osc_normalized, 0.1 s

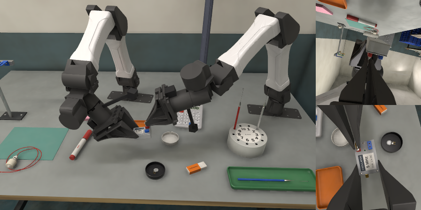R 394 -177 100, -6 59 -81, 99 15 3, 34. L 378 -138 126, 17 -92 -37, 98 20 -5, 4. Camera 939 4 589, -81 -17 -57, -19 98 -1

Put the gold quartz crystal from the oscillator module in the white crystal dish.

[0.000, 0.002, 0.003, 0.009, 0.002, -0.001, 0.35, 0.000, 0.002, 0.006, -0.002, 0.011, 0.011, 0.95]
